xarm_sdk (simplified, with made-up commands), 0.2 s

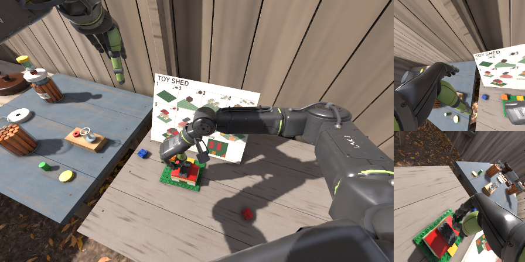R 406 -21 107, -1 1 -100, 13 99 1, 7, tips 15 28 124, 24 49 125, 6 51 125, -10 43 56, -22 42 50. L 528 56 431, 0 0 -100, -100 0 0, 96, tips 15 12 123, 21 -106 124, 4 -106 125, -13 -107 122, -28 -104 102. Base. Camera 98 -21 653, 62 -17 -77, -26 -96 0
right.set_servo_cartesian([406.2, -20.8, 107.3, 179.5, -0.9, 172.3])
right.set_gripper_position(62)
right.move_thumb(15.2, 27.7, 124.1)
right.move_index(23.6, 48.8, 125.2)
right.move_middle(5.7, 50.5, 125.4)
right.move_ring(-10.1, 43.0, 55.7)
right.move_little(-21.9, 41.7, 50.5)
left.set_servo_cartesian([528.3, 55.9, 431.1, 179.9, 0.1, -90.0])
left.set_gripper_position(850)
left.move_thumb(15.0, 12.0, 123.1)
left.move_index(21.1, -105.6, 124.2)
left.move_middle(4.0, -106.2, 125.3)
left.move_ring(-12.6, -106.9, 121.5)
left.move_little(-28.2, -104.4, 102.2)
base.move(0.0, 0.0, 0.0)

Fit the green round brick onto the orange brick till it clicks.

right.set_servo_cartesian([443.0, -23.5, 107.2, 179.5, -0.5, 163.8])
right.set_gripper_position(0)
right.move_thumb(16.3, 42.4, 120.3)
right.move_index(21.2, 41.1, 122.2)
right.move_middle(5.1, 43.1, 121.0)
right.move_ring(-10.2, 43.3, 55.6)
right.move_little(-21.1, 40.9, 51.2)
left.set_servo_cartesian([528.3, 56.1, 431.1, 179.9, 0.0, -90.0])
base.move(-0.1, 0.1, 0.0)
